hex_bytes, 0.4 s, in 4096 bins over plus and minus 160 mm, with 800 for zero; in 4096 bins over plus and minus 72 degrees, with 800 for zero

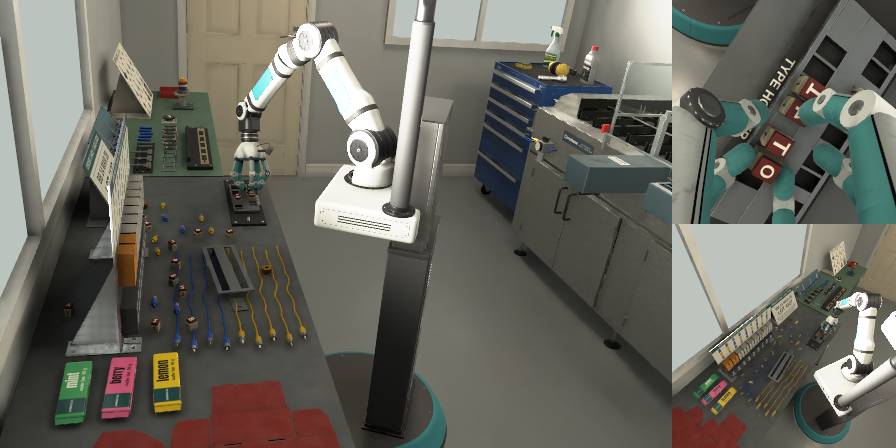R -223 832 2024, 9 93 -37, -99 12 7, 48, tips 0 -32 147, 30 -10 146, 19 25 146, -19 26 146, -30 -10 147. Base. Camera 883, 4 42 90, 100 -8 0

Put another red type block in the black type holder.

7F480381E800800800B488008008008008008008008008008077F3806800800800800800800
